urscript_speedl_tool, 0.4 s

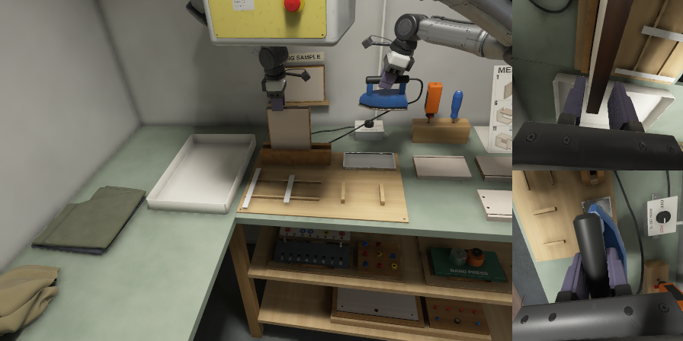R 349 474 1066, -34 94 7, 22 0 98, 25. L 10 544 1140, 0 100 0, -22 0 -98, 32. Base. Camera 778, -7 58 81, 99 13 0

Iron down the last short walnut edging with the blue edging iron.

speedl(in_tool([0.025, -0.001, 0.007, 0.00, 0.00, 0.00]), a=5) # right
rq_move(255) # right
speedl(in_tool([-0.001, 0.001, -0.017, 0.00, 0.00, 0.00]), a=5) # left
rq_move(163) # left
set_base([0.000, 0.000, 0.000])
